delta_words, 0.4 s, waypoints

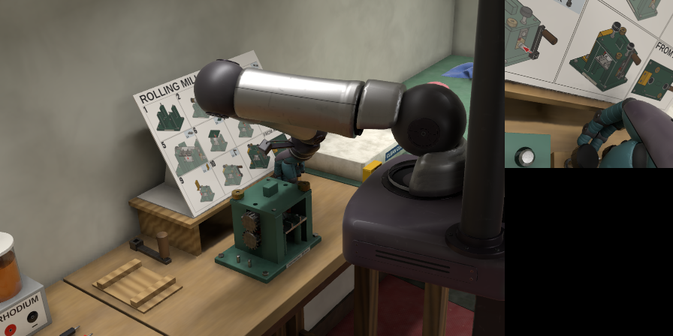R 42 728 1424, 0 100 0, -36 0 93, 24, tips 15 28 124, 25 66 125, 6 67 126, -10 40 58, -21 40 53. Camera 798, -3 42 91, 100 6 0

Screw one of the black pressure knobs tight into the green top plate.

R up 14 close 15t502521493i498491497m500488496r500501499l500501499
